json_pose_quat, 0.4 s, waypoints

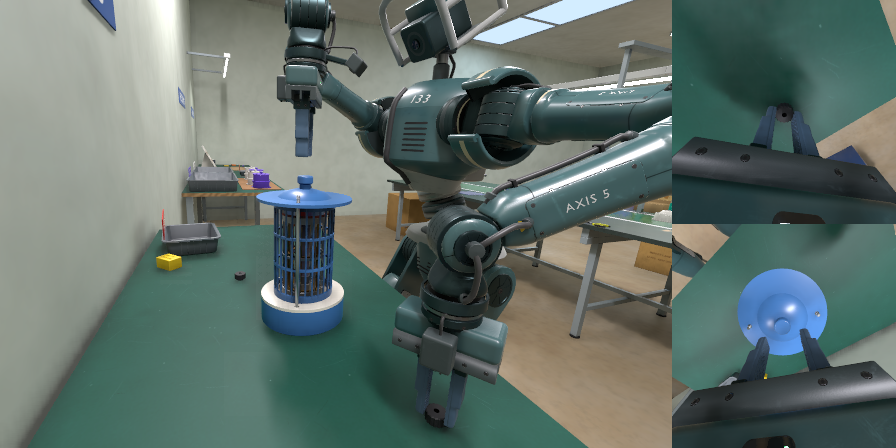R 406 150 312, 1 0 -100, 38 92 0, 44. L 317 445 24, 0 -1 -100, -58 81 -1, 23. Base. Camera 554 698 320, -35 -91 -24, -94 35 4
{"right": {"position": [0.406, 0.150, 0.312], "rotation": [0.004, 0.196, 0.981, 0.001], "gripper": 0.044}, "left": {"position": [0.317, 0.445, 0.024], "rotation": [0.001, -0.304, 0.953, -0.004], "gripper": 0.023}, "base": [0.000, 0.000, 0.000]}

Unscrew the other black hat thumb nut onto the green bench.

{"right": {"position": [0.404, 0.150, 0.298], "rotation": [0.004, 0.207, 0.978, 0.001]}, "left": {"position": [0.317, 0.445, 0.022], "rotation": [0.001, -0.304, 0.953, -0.005], "gripper": 0.036}}
